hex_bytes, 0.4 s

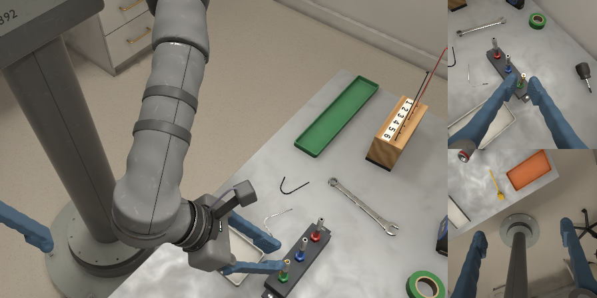R -279 468 195, 0 100 0, -88 0 -48, 124. L 73 651 286, 70 71 5, 8 0 -100, 18. Camera 775, 0 79 61, 100 0 0

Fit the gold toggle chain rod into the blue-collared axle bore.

8008008008008008000007FB80D904800800800DA2
